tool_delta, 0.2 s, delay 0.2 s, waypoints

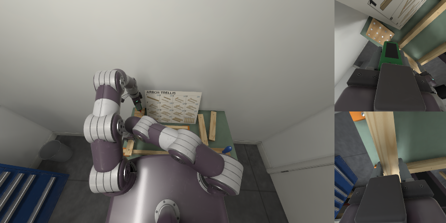R -260 819 302, 1 100 0, 100 -1 -5, 44. L -219 700 525, 0 100 0, 46 0 -89, 46. Base. Camera 905, 0 83 56, 100 0 0

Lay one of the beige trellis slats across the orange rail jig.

R501480516501501501490 L501500499500499502490 B501500500
